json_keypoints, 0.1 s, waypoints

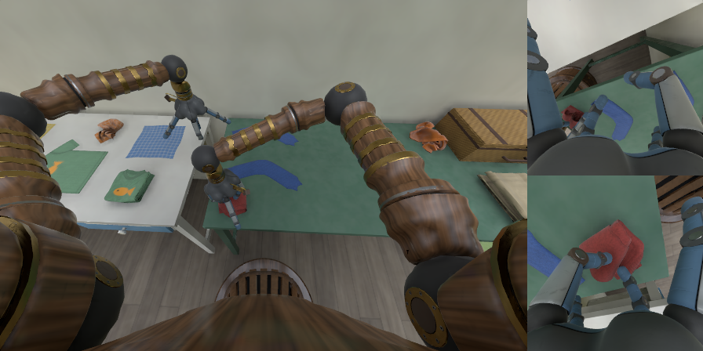R 446 147 863, 4 -10 -99, -34 93 -10, 20, tips 0 -21 178, 131 0 168, 0 19 178, -132 0 168. L 748 313 965, 0 0 -100, 94 35 0, 51, tips 0 35 179, 146 0 157, 0 -35 179, -146 0 158. Base. Head 0 56. Camera 109 4 1548, 55 0 -83, 1 -100 0
{"right": {"points": [441.2, 158.6, 982.3, 452.5, 128.1, 865.1, 438.8, 165.7, 860.9], "thumb": [0.0, -20.8, 177.8], "index": [131.3, 0.0, 168.4], "middle": [0.0, 19.0, 177.6], "ring": [-132.1, 0.1, 168.5]}, "left": {"points": [747.4, 312.8, 1085.0, 780.6, 325.3, 965.0, 714.5, 300.7, 964.9], "thumb": [0.0, 35.0, 178.8], "index": [146.2, -0.1, 157.4], "middle": [-0.1, -35.1, 179.2], "ring": [-146.0, -0.2, 157.5]}, "base": [0.0, 0.0, 0.000], "head": [0.005, 0.979]}

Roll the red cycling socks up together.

{"right": {"points": [439.8, 157.6, 992.7, 452.8, 123.4, 876.6, 438.5, 161.2, 871.1], "thumb": [0.0, -20.7, 177.6], "index": [137.6, 0.0, 164.6], "middle": [0.0, 19.4, 177.8], "ring": [-137.2, 0.1, 165.0]}, "left": {"points": [747.3, 312.0, 1084.5, 780.3, 324.8, 964.5, 714.2, 299.7, 964.5], "thumb": [0.0, 35.7, 178.6], "index": [146.3, -0.1, 157.6], "middle": [-0.2, -35.3, 178.2], "ring": [-146.3, -0.3, 157.8]}, "base": [-0.3, -0.7, 0.001], "head": [0.009, 0.979]}
